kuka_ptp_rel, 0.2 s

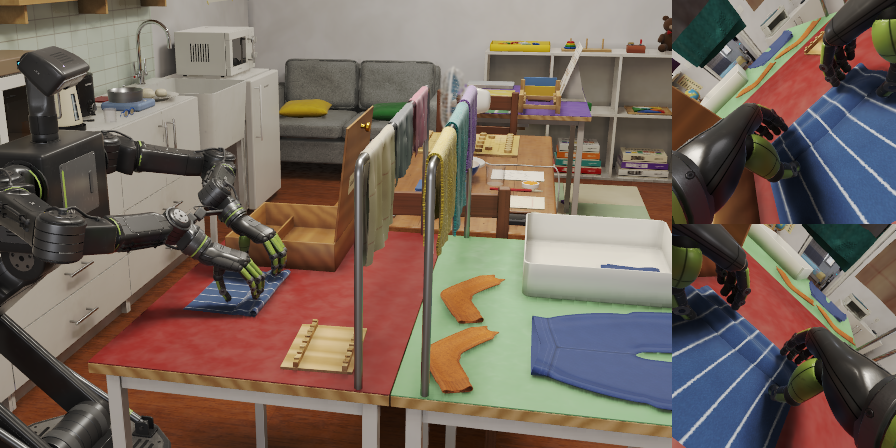R joints 88 41 -101 113 -144 58 -102, 532 -89 811, 19 9 -98, 95 23 21, 52, tips 15 14 124, 21 80 125, 4 80 125, -13 79 122, -27 81 109. L joints 76 36 -85 111 33 -68 71, 534 60 812, 20 -7 -98, -95 22 -21, 53, tips 15 -13 124, 21 -81 125, 4 -82 125, -13 -80 122, -27 -82 109. Torso joints 288. Base. Camera 1137 -1747 1527, -22 93 -30, 97 22 -1

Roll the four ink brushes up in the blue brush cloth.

R: PTP_REL {A1 -0.54, A2 -0.09, A3 -0.16, A4 -0.53, A5 -1.33, A6 -0.80, A7 -0.07}
R: GRIP(44.1)
R: SET_thumb({thumb_x 0.0, thumb_y 2.8, thumb_z 0.1})
R: SET_index({index_x 0.0, index_y -2.6, index_z 0.0})
R: SET_middle({middle_x 0.0, middle_y -2.3, middle_z 0.0})
R: SET_ring({ring_x 0.0, ring_y -3.1, ring_z 0.0})
R: SET_little({little_x 0.0, little_y -1.2, little_z 0.0})
L: PTP_REL {A1 -0.41, A2 -0.25, A3 -0.23, A4 -0.71, A5 -1.25, A6 0.75, A7 -0.11}
L: GRIP(46.9)
L: SET_thumb({thumb_x 0.0, thumb_y -1.3, thumb_z 0.0})
L: SET_index({index_x 0.0, index_y 1.9, index_z 0.0})
L: SET_middle({middle_x 0.0, middle_y 2.9, middle_z 0.0})
L: SET_ring({ring_x 0.0, ring_y 1.4, ring_z 0.0})
L: SET_little({little_x 0.0, little_y 1.0, little_z 0.0})
